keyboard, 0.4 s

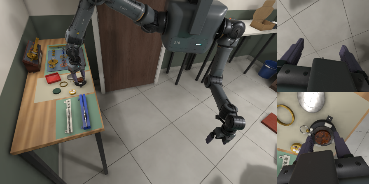R -345 672 770, 0 100 0, 58 0 82, 54. L 543 797 409, 0 100 0, -100 0 1, 94. Camera 1566, 6 71 70, 100 -9 0

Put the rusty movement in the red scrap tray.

R> f5 s1 x40
